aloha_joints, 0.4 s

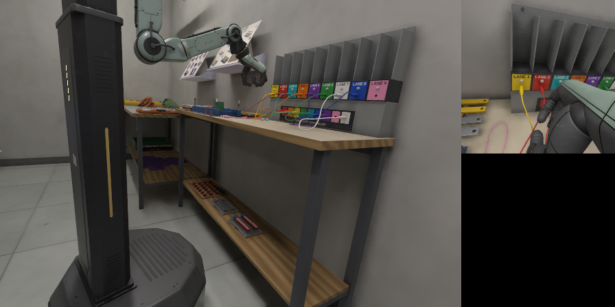R joints 15 -7 122 2 -70 37, 556 -80 1010, 30 32 -90, 73 -68 1, 6, tips 22 38 129, 24 75 130, 8 52 89, -13 48 80. Torso joints 792. Base. Camera -312 -827 934, 69 69 -23, 72 -69 7
[0.265, -0.116, 2.122, 0.032, -1.230, 0.637, 0.05, 0.022, 0.038, 0.129, 0.024, 0.075, 0.130, 0.008, 0.052, 0.089, -0.013, 0.048, 0.080, 0.792, 0.000, 0.000, 0.000]

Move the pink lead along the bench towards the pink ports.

[0.292, -0.099, 2.086, 0.257, -1.269, 0.321, 0.06, 0.022, 0.037, 0.129, 0.023, 0.075, 0.130, 0.008, 0.053, 0.089, -0.013, 0.048, 0.079, 0.792, 0.000, 0.000, 0.000]
